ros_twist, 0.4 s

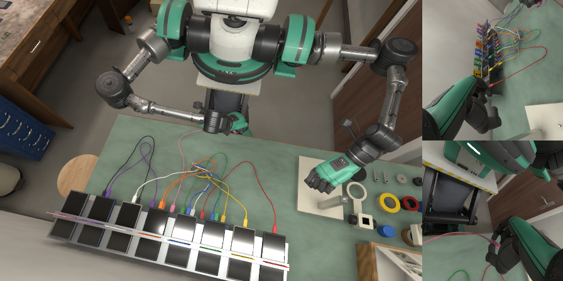R 263 58 139, 4 9 -100, -81 59 2, 2, tips 18 34 106, 18 58 108, 7 45 62, -10 42 56, -22 42 51. L 451 360 231, 34 15 -93, -41 91 0, 14, tips 17 -27 106, 17 -67 107, 6 -44 74, -10 -40 66, -22 -40 59. Base. Camera 671 56 909, -41 -9 -91, -20 98 0

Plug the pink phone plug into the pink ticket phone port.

right_twist: {linear: {x: 0.036, y: -0.180, z: 0.071}, angular: {x: -0.01, y: 0.00, z: -0.89}}
right_gripper: {position: 0.000}
right_thumb: {thumb_x: 0.000, thumb_y: 0.000, thumb_z: 0.000}
right_index: {index_x: 0.000, index_y: 0.000, index_z: 0.000}
right_middle: {middle_x: 0.000, middle_y: 0.000, middle_z: 0.000}
right_ring: {ring_x: 0.000, ring_y: 0.000, ring_z: 0.000}
right_little: {little_x: 0.000, little_y: 0.000, little_z: 0.000}
left_twist: {linear: {x: 0.000, y: 0.000, z: 0.000}, angular: {x: 0.00, y: 0.00, z: 0.00}}
left_gripper: {position: 0.014}
left_thumb: {thumb_x: 0.000, thumb_y: 0.000, thumb_z: 0.000}
left_index: {index_x: 0.000, index_y: 0.000, index_z: 0.000}
left_middle: {middle_x: 0.000, middle_y: 0.000, middle_z: 0.000}
left_ring: {ring_x: 0.000, ring_y: 0.000, ring_z: 0.000}
left_little: {little_x: 0.000, little_y: 0.000, little_z: 0.000}
cmd_vel: {linear: {x: 0.000, y: 0.000}, angular: {z: 0.000}}
